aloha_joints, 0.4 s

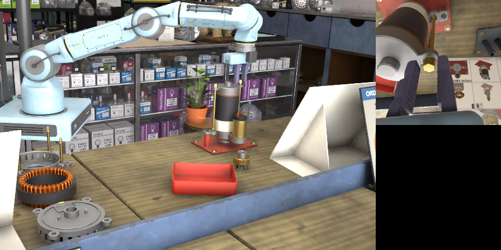R joints 2 63 -12 29 -24 107 10, 762 -53 228, 0 -1 -100, 78 63 0, 24. Torso joints 582. Base. Camera 615 -1600 527, -2 96 -29, 100 3 3
[0.028, 1.102, -0.204, 0.512, -0.417, 1.865, 0.174, 0.33, 0.582, 0.000, 0.000, 0.000]

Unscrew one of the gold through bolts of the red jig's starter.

[0.022, 1.149, -0.339, 0.425, -0.331, 1.943, 0.964, 0.33, 0.582, 0.000, 0.000, 0.000]
